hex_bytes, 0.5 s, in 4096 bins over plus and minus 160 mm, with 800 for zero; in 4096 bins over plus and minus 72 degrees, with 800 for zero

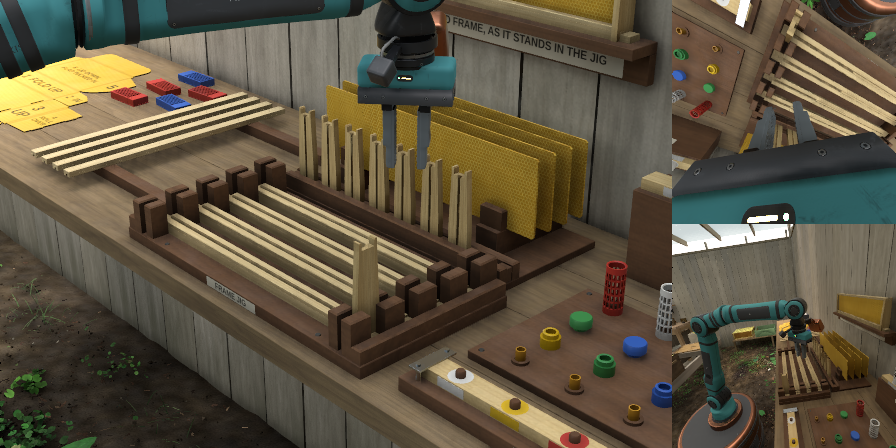R 75 508 1257, 0 100 0, -99 0 17, 26. Base. Camera 1550, -1 43 90, 100 2 0

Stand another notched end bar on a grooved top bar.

42A6189078007F949FC3D800800800
